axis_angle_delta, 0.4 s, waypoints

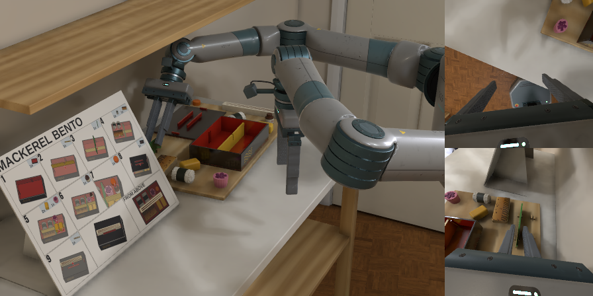R 820 -263 52, 30 61 -73, 90 -45 0, 22. L 516 83 124, 0 0 -100, 0 -100 0, 128. Base. Camera 755 1481 880, -6 -90 -44, -100 7 0

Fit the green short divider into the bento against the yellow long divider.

right position: 0.2 0.4 -0.5; rotation: 0.16 -0.89 -0.42 0.3
left position: 0.0 0.0 0.0; rotation: -0.66 -0.75 0.01 0.1
base: 0.0 0.0 0.0
